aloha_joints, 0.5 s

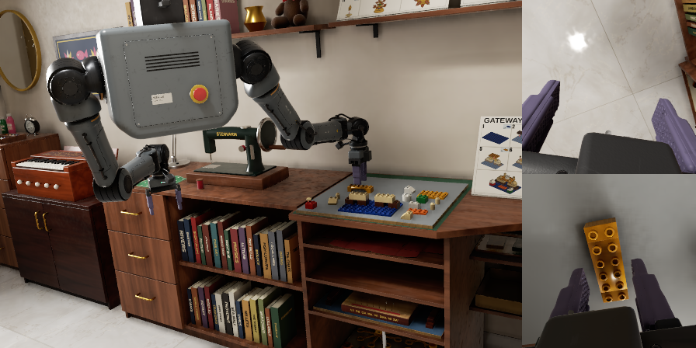R joints 22 29 51 54 44 -89 43, 303 -746 820, 0 0 -100, -60 80 0, 44. L joints 15 -9 -28 79 -7 -97 36, 463 -11 809, 0 0 -100, 0 -100 0, 94. Torso joints 477. Base. Camera -1371 257 1367, 91 -33 -25, -36 -93 -9
[0.265, -0.164, -0.496, 1.378, -0.117, -1.689, 0.636, 1.00, 0.378, 0.509, 0.893, 0.940, 0.762, -1.561, 0.748, 0.47, 0.477, 0.000, 0.000, 0.000]

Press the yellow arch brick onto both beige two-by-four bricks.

[0.265, -0.164, -0.496, 1.378, -0.117, -1.689, 0.636, 1.00, 0.416, 0.502, 0.952, 0.846, 0.711, -1.454, 0.759, 0.47, 0.477, 0.000, 0.000, 0.000]
